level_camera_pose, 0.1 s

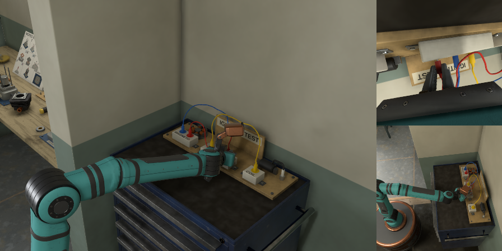R 170 918 1365, 40 36 84, -91 0 42, 13. Camera 991, 1 50 86, 100 -1 0
R542730591540536584409500542013

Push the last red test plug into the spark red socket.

R542732591539537584409500542000
